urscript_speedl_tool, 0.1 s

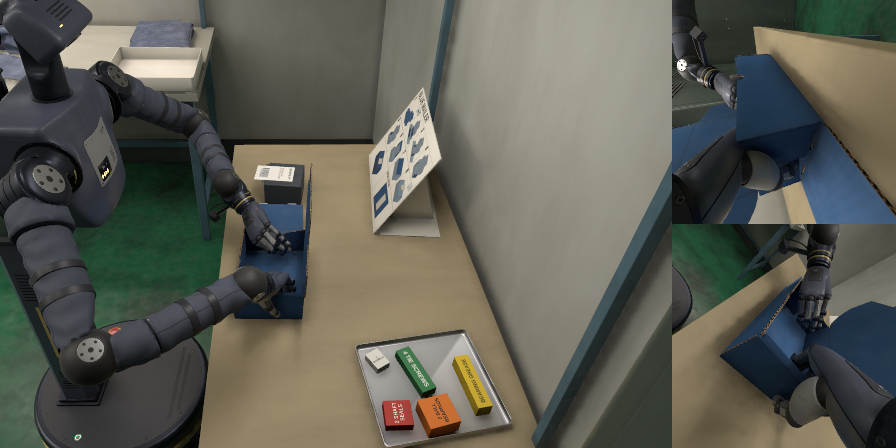R -97 972 879, 30 95 3, -2 -2 100, 23, tips 14 30 122, 21 69 125, 4 68 125, -13 66 122, -28 67 109. L -101 969 1101, 80 60 4, -6 0 100, 7, tips 22 -42 123, 21 -55 121, 4 -74 125, -12 -87 122, -28 -89 109. Base. Camera 1780, 3 63 78, 100 -4 0

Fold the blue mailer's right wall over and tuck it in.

speedl(in_tool([0.000, 0.005, 0.000, -0.08, -0.11, 0.02]), a=5) # right
rq_move(239) # right
set_thumb([0.000, 0.017, 0.000]) # right
set_index([0.001, -0.012, -0.009]) # right
set_middle([-0.001, -0.015, 0.000]) # right
set_ring([0.000, -0.012, 0.001]) # right
set_little([0.000, 0.000, 0.000]) # right
speedl(in_tool([0.000, 0.000, 0.000, 0.00, 0.00, 0.00]), a=5) # left
rq_move(255) # left
set_thumb([0.000, 0.000, 0.000]) # left
set_index([0.000, 0.000, 0.000]) # left
set_middle([0.000, 0.000, 0.000]) # left
set_ring([0.000, 0.000, 0.000]) # left
set_little([0.000, 0.000, 0.000]) # left
set_base([0.000, 0.000, 0.00])
